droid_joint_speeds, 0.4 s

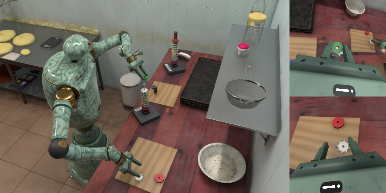R joints 90 82 -125 113 17 -34 -84, 466 -435 875, 71 0 -70, 0 -100 0, 63. L joints 98 49 -77 133 87 -84 -95, 468 98 1147, 61 -39 -69, -48 -87 7, 34. Torso joints 347. Base. Camera 614 -1205 2120, -9 75 -66, 100 8 -4

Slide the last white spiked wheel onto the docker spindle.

[-0.27, -0.11, 0.07, -0.23, -0.46, 0.13, 0.40, 0.42, -0.04, -0.15, -0.04, -0.02, -0.11, -0.01, 0.06, 0.72, 0.000, 0.000, 0.000, 0.000]
